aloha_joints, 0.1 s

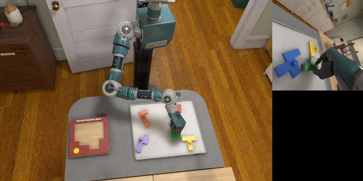R joints 58 26 -67 101 27 -73 23, 606 5 58, 28 -25 -93, 78 62 7, 4, tips 15 31 124, 16 57 126, 6 44 69, -10 40 62, -21 39 56. Torso joints 726. Base. Camera 1024 -353 1260, -51 14 -85, 23 97 3
[1.008, 0.460, -1.172, 1.755, 0.464, -1.272, 0.396, 0.04, 0.015, 0.031, 0.124, 0.016, 0.057, 0.126, 0.006, 0.044, 0.069, -0.010, 0.040, 0.062, -0.021, 0.039, 0.056, 0.726, 0.000, 0.000, 0.000]

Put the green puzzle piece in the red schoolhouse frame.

[1.042, 0.543, -1.124, 1.837, 0.558, -1.303, 0.341, 0.00, 0.015, 0.036, 0.123, 0.017, 0.051, 0.124, 0.006, 0.044, 0.069, -0.010, 0.041, 0.061, -0.021, 0.040, 0.055, 0.726, 0.000, 0.000, 0.000]
